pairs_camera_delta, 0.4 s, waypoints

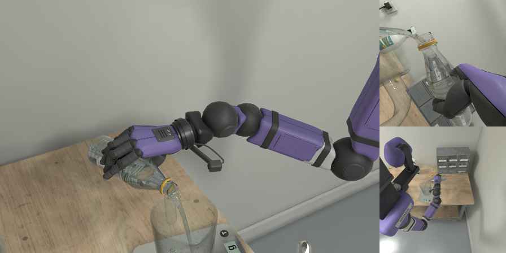R -139 95 857, -73 63 26, -52 -26 -81, 38, tips 17 22 121, 20 80 123, 3 71 123, -13 77 119, -27 78 107. Base. Camera 739, -2 -83 -56

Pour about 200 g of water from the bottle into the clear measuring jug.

position x=+0 y=-2 z=-2 rotation rx=+0.9 ry=-0.5 rz=+0.8 grip=-15 thumb thumb_x=+1 thumb_y=+28 thumb_z=-9 index index_x=+0 index_y=-7 index_z=+0 middle middle_x=+0 middle_y=-13 middle_z=-4 ring ring_x=+0 ring_y=-3 ring_z=-1 little little_x=+0 little_y=-1 little_z=+0
